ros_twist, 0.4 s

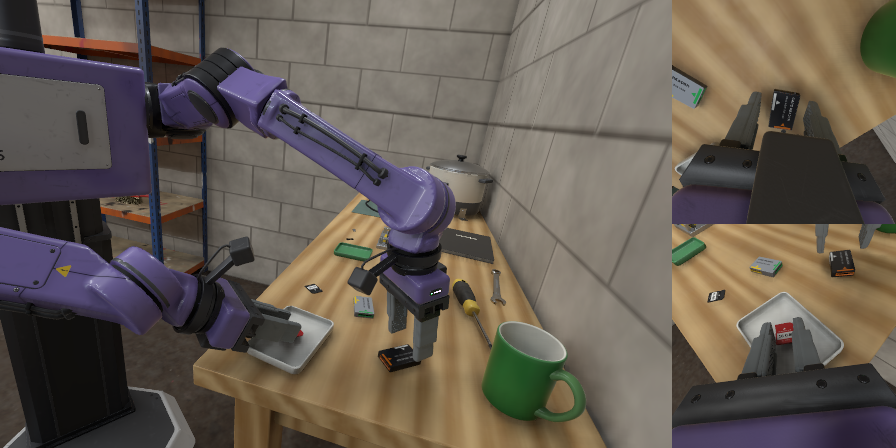R 539 231 35, 11 87 -49, 99 -13 0, 23. L 664 367 38, 5 17 -98, 95 -30 0, 53. Camera 879 -16 343, -68 65 -32, 66 74 11

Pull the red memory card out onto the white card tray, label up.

right_twist: {linear: {x: 0.000, y: 0.001, z: -0.019}, angular: {x: 0.00, y: 0.00, z: 0.00}}
right_gripper: {position: 0.000}
left_twist: {linear: {x: -0.045, y: -0.009, z: 0.129}, angular: {x: 0.00, y: 0.00, z: 0.00}}
left_gripper: {position: 0.053}
